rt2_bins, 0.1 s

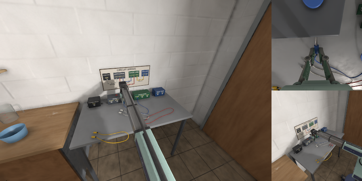R 903 28 887, 2 0 -100, -1 -100 0, 13. Base. Camera 42 144 1519, 84 -25 -49, -29 -96 0

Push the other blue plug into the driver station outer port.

0 130 128 128 128 128 128 255 128 128 128
